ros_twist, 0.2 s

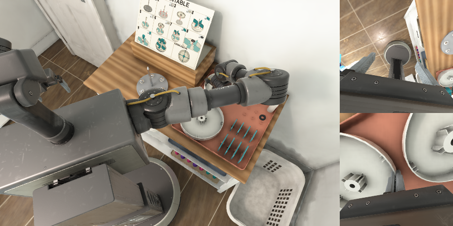R 196 -592 24, -1 0 -100, 44 -90 0, 1. L 371 110 312, 0 0 -100, 0 -100 0, 110. Base. Camera -242 -226 1003, 44 -11 -89, -35 -93 -6

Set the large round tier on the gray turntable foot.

right_twist: {linear: {x: -0.002, y: 0.004, z: 0.088}, angular: {x: 0.00, y: 0.00, z: 0.00}}
right_gripper: {position: 0.000}
left_twist: {linear: {x: 0.000, y: -0.002, z: 0.000}, angular: {x: 0.00, y: 0.00, z: 0.00}}
left_gripper: {position: 0.110}
cmd_vel: {linear: {x: 0.000, y: 0.000}, angular: {z: 0.00}}
